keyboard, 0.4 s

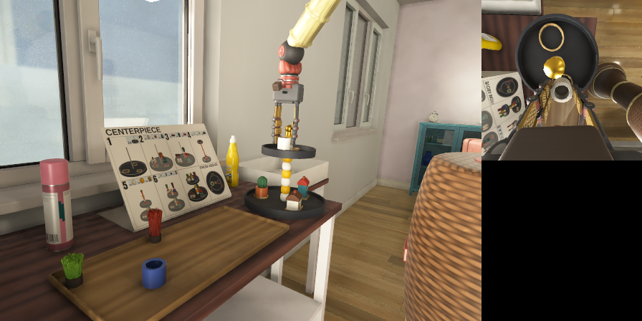R 155 106 994, 0 100 -1, 84 0 -54, 45. Base. Camera 361, 1 19 98, 100 -4 0

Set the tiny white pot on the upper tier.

> d1 f12 x3
